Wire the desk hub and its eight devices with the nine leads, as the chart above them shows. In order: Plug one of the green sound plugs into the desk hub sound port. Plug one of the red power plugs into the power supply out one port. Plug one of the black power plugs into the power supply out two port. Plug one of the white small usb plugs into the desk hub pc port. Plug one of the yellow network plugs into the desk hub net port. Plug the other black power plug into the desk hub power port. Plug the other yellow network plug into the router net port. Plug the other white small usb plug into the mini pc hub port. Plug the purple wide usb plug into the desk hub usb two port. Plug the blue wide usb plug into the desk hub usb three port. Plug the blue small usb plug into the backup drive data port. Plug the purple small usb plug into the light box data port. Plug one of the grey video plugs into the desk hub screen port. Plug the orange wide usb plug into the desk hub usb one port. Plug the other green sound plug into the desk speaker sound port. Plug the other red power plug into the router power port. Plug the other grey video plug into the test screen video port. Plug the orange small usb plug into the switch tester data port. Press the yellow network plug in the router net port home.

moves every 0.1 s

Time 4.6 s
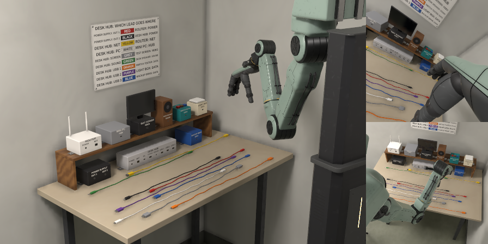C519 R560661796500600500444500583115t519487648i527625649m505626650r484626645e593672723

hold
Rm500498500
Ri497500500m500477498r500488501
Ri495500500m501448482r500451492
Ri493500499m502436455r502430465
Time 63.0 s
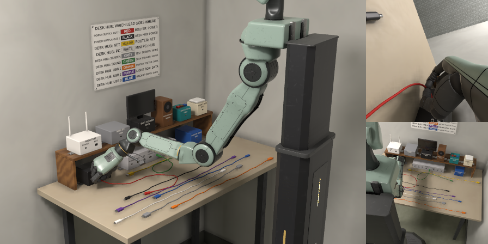C519 R403746758457582538432498427000t524546628i526565630m508553578r486551569e520697720

R500496501t499494500i498508500m499499511r500499507
R500491501t499494501i499507500m500499508r500499507
R501488499i499503501r500499505
R501486497m500500502
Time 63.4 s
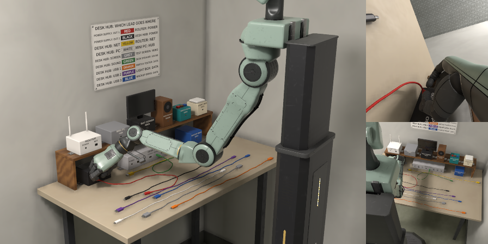C519 R403743758457582538432498427003t522541628i524573630m508552589r486549577e521697720

R501488496
R501493499
Rt500501500
hold
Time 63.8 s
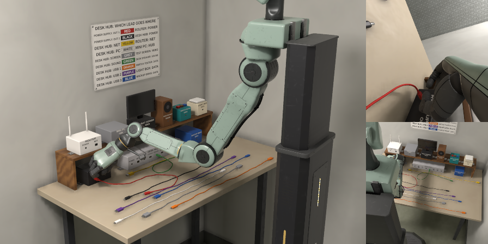C519 R404739757457582538432498427004t522540629i524573631m508552590r486548579e521698719

hold
R512494494500501500500t500498500i500501499
R525489491500503500500i500502499
R536491502500507500500
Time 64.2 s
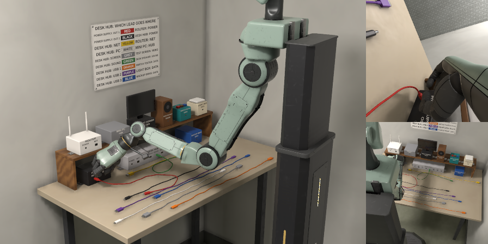C519 R409737755458582539430498428005t522539629i524574630m508553590r486548579e526700717

R542495516500512500500
R544500525500514500500
R543502529500514500500
R543502530500515500500
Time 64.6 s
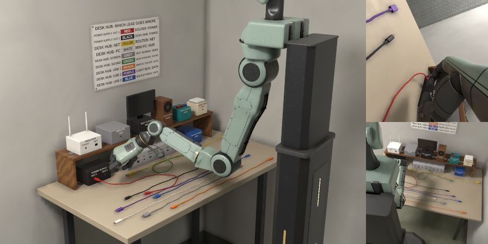C519 R428736765465582546418497443006t522538629i524575630m508553590r486548579e539706712

R543501529500515500500
R544501529500515500500
R544502530500515500500
R543503530500515500500
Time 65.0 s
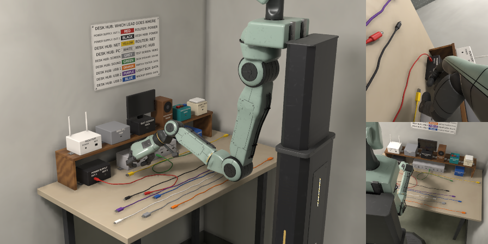C519 R447736778475582551407496462006t522538629i524575630m508553590r486548579e550708708

R543502530501515500500
R544501530501515500500
R544502529500515500500
R543503529500516499500
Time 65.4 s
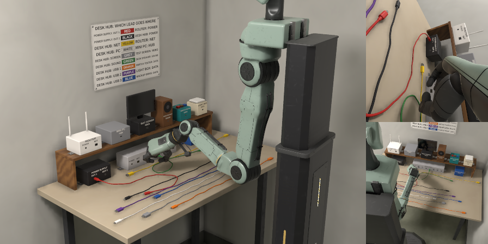C519 R467737791486582555402495483006t522538629i524575630m508553590r486548579e557709704

R543503530501516499500
R544503530501515500500
R544503529501515500500
R544503529501515500500
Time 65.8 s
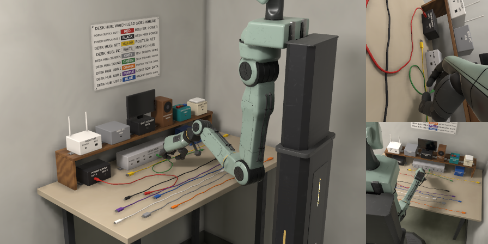C519 R486739804499582557400494506006t522538629i524575630m508553590r486548579e560710702

R543503529501515500500
R543504529500515499500
R544504529500515499500
R544504530501515500500
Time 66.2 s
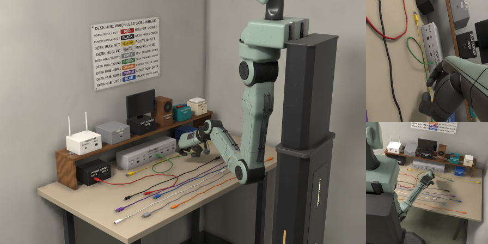C519 R506740817511582556404494528006t522538629i524575630m508553590r486548579e561710702

R543504530501515500500
R543504529501515499500
R543503529501515499500
R544504529501515500500
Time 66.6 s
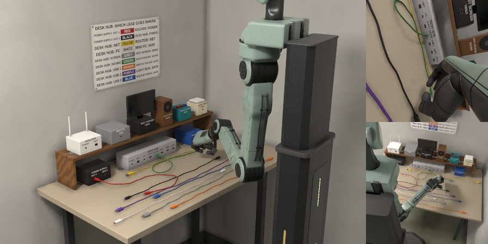C519 R525742830523582552413493548006t522538629i524575630m508553590r486548579e561709707

R543503529501515500500
R536503524500513499500
R527502518501510499500
R515501510
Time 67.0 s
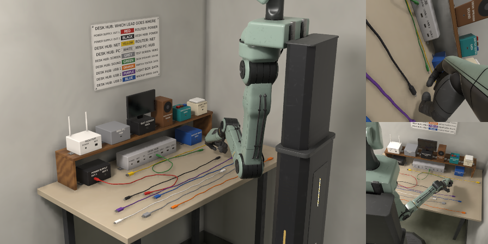C519 R541743840532582548423493564006t522538629i524575630m508553590r486548579e561709713

R505500503
R501499501500501500500
hold
hold
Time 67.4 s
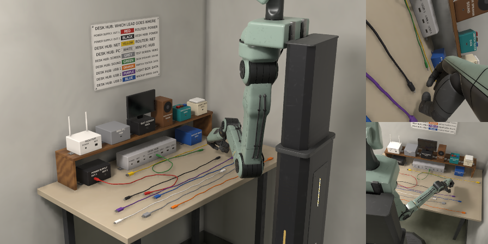C519 R543743841533582547424493565006t522538629i524575630m508553590r486548579e561708713

R495507493
R491514487500501499500
R492517488
R494517492
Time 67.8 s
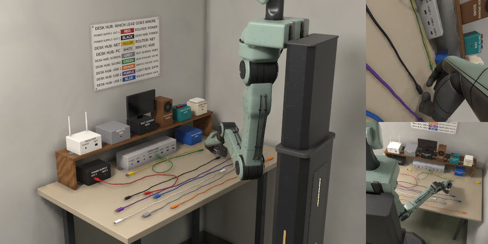C519 R540748837534582547425493566006t522538629i524575630m508553590r486548579e561709709

R497515497
R499512499
R500507499
hold
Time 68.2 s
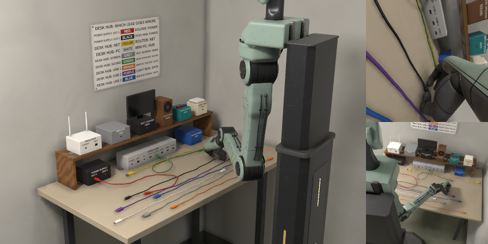C519 R539752836534581547425493566006t521539628i524575630m508553590r486548579e561709708

R500505499
Rt502499501i500499501
Rt502501501
Rt501504501i500496501
Ri500495501
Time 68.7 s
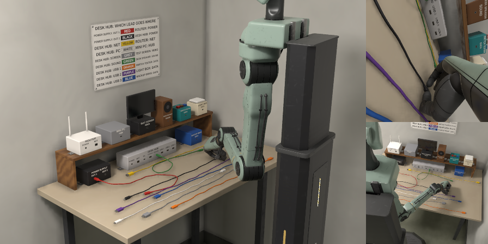C519 R539752836533582547425493566003t521541628i524574631m508553590r486548579e561709708

hold
Rt501503500i501494500
hold
Rt501503500i501494500
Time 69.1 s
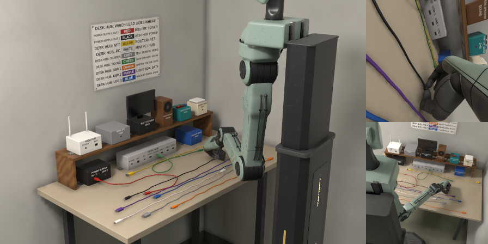C519 R539752837533581547425492566000t522543629i524571631m508553590r486548579e561709708

Rt501502498i501495497m500500499
Rt502511494i503487493m500500496r500501497
Rt503519488i504480487r500500496
R501504498t503521488i504480488m500500496
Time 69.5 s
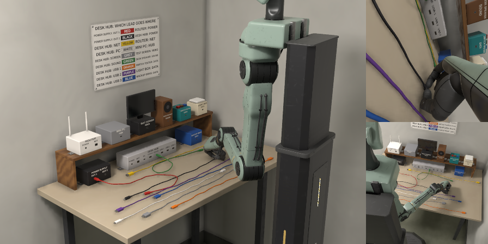C519 R539752837533582547425492566000t522545628i525570630m508553586r486548576e561709708

R501499498i503479488m500500496r500500497
R501491498m500500496r500500497
R501485500t504520489i504480488m500500496r500501497
R500485500t503516491i503484490m500500496r500501497
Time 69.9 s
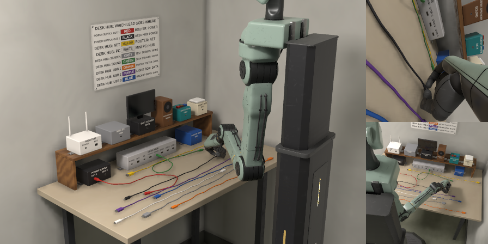C519 R539748836534582547425493566000t522544628i524569631m508553581r486549573e561709708

R500491500t502512493i502488493m500500496r500501497
Rt502509495i502490495m500500497r500501497
Rm500500497r500501497
Rm500501498
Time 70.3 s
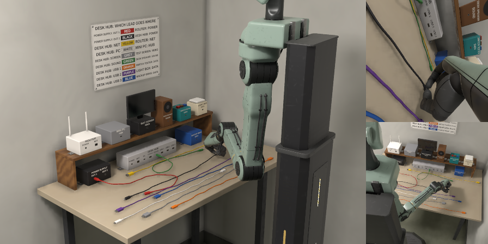C519 R539747836534582547425493566000t522544628i524569631m508553577r486550569e561709709

R498498500r500501498
R488491499500496500500
R476484498500491500500
R467477497500488500500
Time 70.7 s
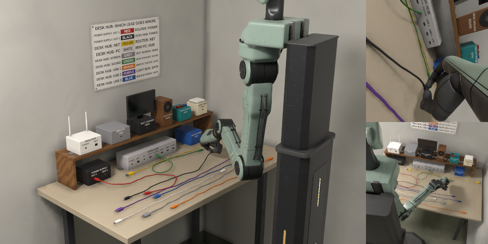C519 R532742836530582550419494559000t522544628i524569631m508554576r486551567e561709710

R461473497500486500500t503511494i502489494r500501500
R458473495499484501500t503513493i503487493
R457475492499484501500t503515491i503485491
R456478489499484501500t503518490i503483490
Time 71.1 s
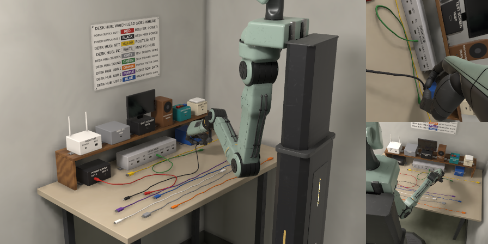C519 R515731834519582555409493541000t523544628i526569631m508554576r486552567e558708715

R456483485499483501500t503520489i502481488
R455487481499483501500t504522487i504479486
R456492477499483501500
R458498474499484500500
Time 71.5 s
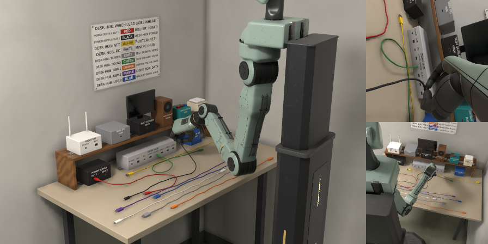C519 R493725824503582557401494514000t521544628i524569631m508554576r486552567e554707717

R459502472499484500500
R460505470499485501500
R462508468499485501500
R463510467499485501500
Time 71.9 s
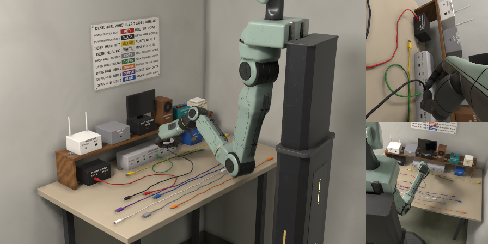C519 R474728810490583556401494491000t521544628i524569631m508554576r486552567e552707716

R463509467499486501500
R463509468499486501500
R462510468499485500500
R462510468499485500500
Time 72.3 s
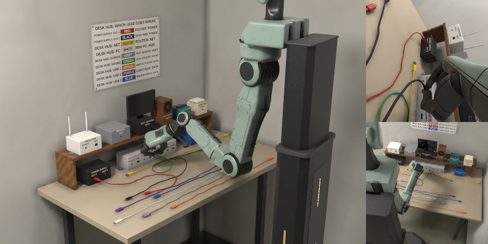C519 R457732795478583552405494470000t521544628i524569631m508554576r486552567e549707714

R463509468499485501500
R463508468499486501500
R463509467499486500500
R463509467499485500500
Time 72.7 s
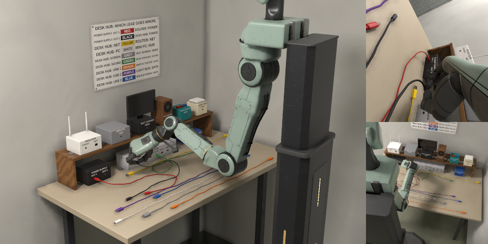C519 R440736780468583545414494450000t521544628i524569631m508554576r486552567e544706715

R462509468500485501500
R462509468499486501500
R463509470499486500500
R465512481499488500500
